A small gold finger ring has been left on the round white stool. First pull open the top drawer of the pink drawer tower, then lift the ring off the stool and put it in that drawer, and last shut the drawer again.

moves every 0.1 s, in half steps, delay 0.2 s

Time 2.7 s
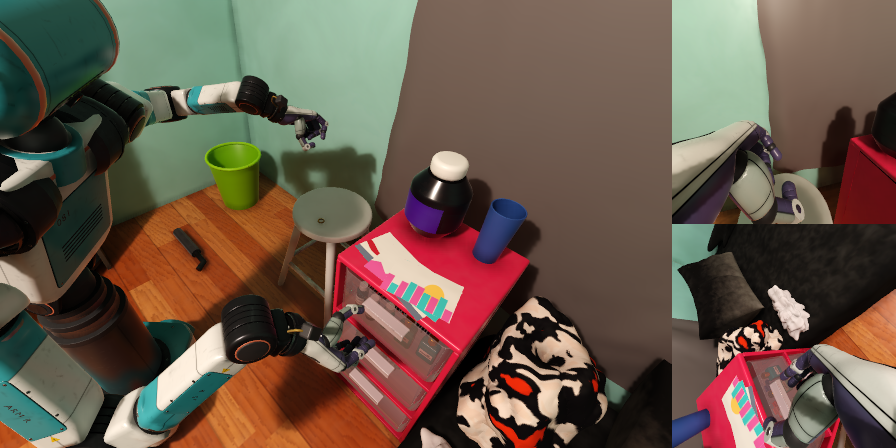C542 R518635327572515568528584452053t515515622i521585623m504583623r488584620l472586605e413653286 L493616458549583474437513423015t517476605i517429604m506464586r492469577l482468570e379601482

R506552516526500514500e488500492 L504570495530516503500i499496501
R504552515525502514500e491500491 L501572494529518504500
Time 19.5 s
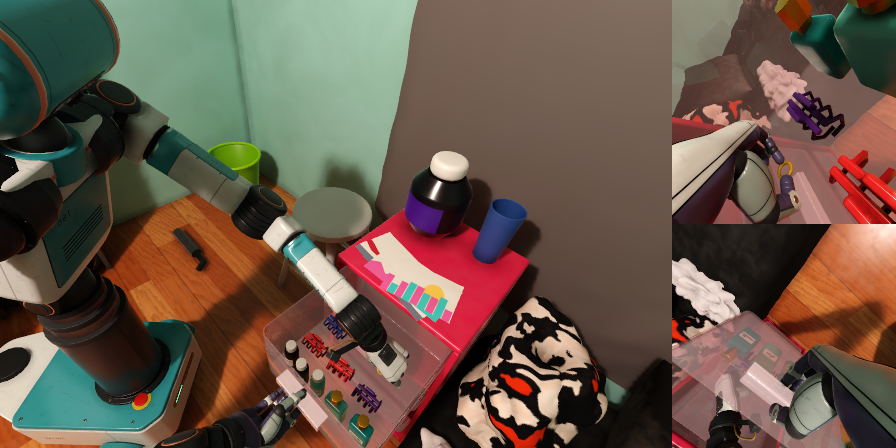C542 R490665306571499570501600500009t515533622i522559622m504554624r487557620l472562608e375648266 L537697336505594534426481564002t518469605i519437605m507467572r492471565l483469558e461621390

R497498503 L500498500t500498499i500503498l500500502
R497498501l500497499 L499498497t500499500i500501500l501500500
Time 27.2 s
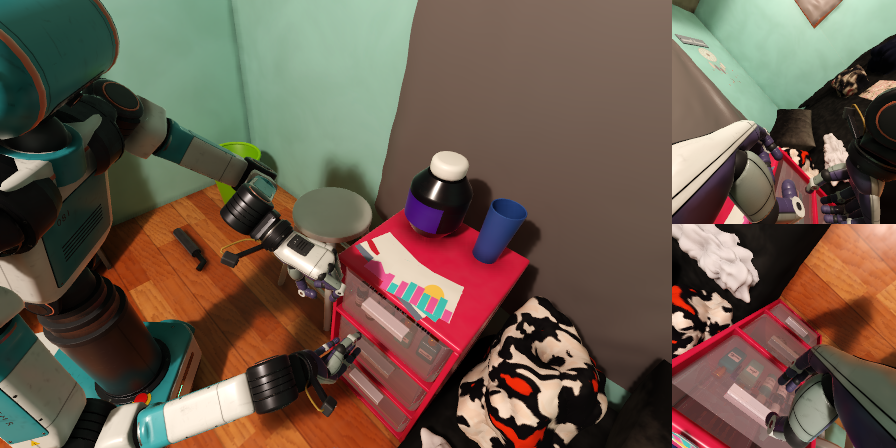C542 R516663333571500570500600500037t514521622i521574623m504574623r488574619l472576607e404655285 L500628337536591481419541543013t518474604i517430606m506464586r491469578l482468570e449628432

hold
hold
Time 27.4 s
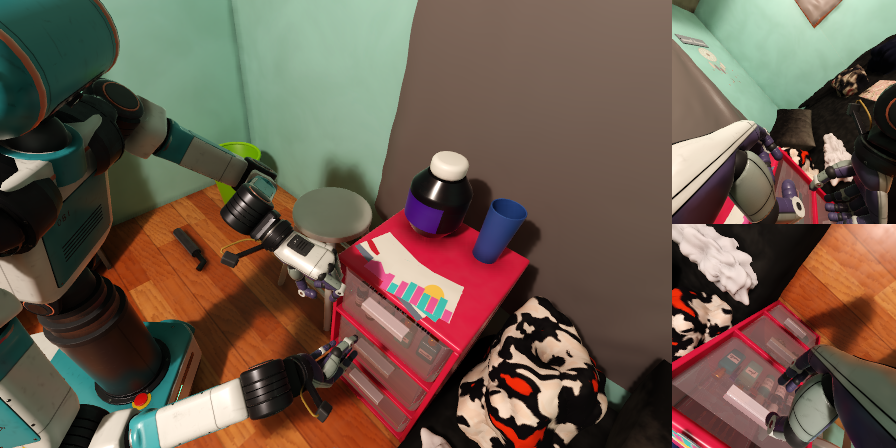C542 R515663331571500570500600500037t514521622i521574623m504574623r488574619l472576607e403655283 L501628337536591481419540543013t518474604i517430606m506464586r491469578l482468570e449628432

hold
hold
R501500498
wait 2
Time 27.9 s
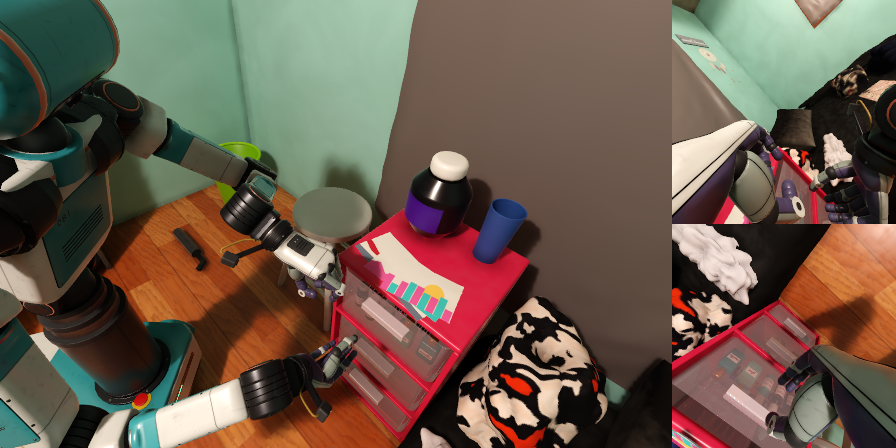C542 R515663331571500570500600500037t514521622i521574623m504574623r488574619l472576607e403655283 L500628337536591481419541543013t518474604i517430606m506464586r491469578l482468570e449628432

hold
hold
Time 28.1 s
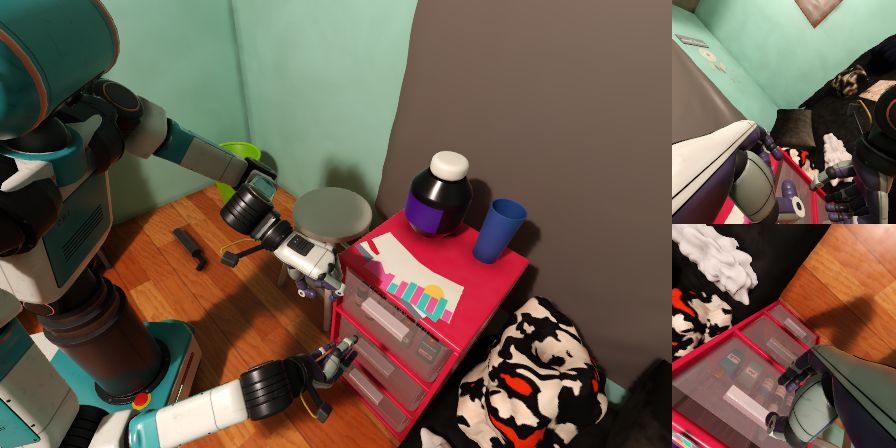C542 R515663331571500570500600500037t514521622i521574623m504574623r488574619l472576607e403655283 L501628337536591481419541543013t518474604i517430606m506464586r491469578l482468570e449628432

hold
hold
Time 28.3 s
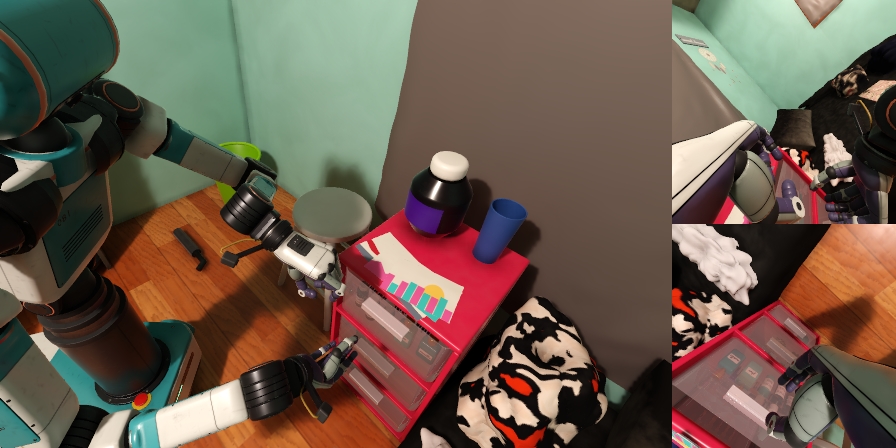C542 R515663331571500570500600500037t514521622i521574623m504574623r488574619l472576607e403655283 L501628337536591481419541543013t518474604i517430606m506464586r491469578l482468570e449628432

R500498500 L500498500
hold
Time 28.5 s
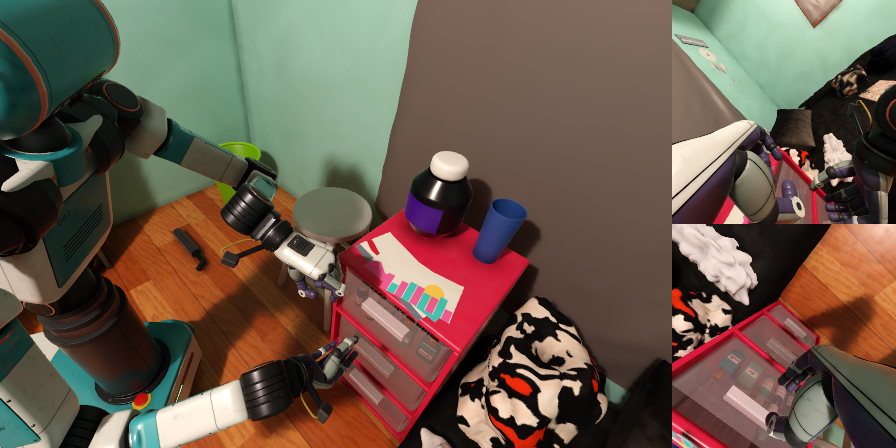C542 R515663331571500570500600500037t514521622i521574623m504574623r488574619l472576607e403655283 L500628337536591481419541543013t518474604i517430606m506464586r491469578l482468570e449628432

hold
hold
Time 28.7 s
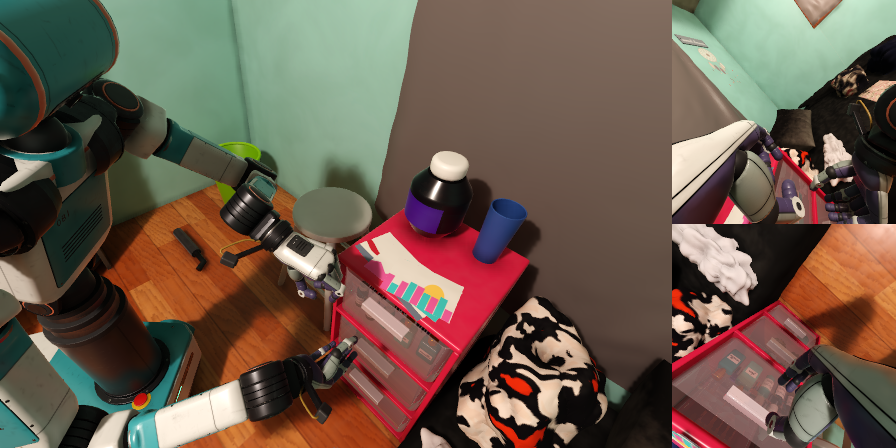C542 R515663331571500570500600500037t514521622i521574623m504574623r488574619l472576607e403655283 L500628337536591481419541543013t518474604i517430606m506464586r491469578l482468570e449628432

hold
hold
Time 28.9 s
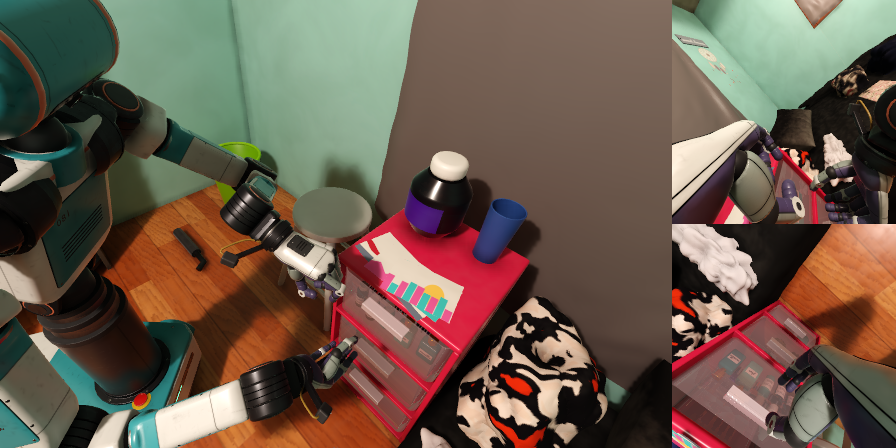C542 R515663331571500570500600500037t514521622i521574623m504574623r488574619l472576607e403655283 L500628337536591481419541543013t518474604i517430606m506464586r491469578l482468570e449628432

hold
hold
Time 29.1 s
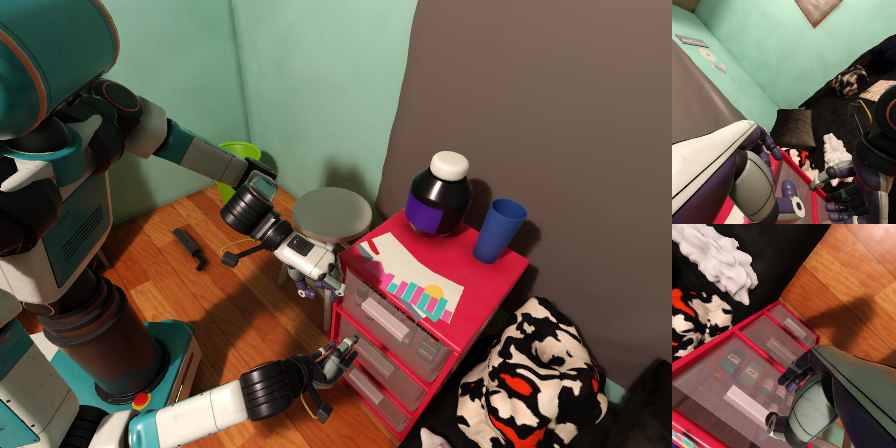C542 R515663331571500570500600500037t514521622i521574623m504574623r488574619l472576607e403655283 L501628337536591481419541543013t518474604i517430606m506464586r491469578l482468570e449628432

hold
hold
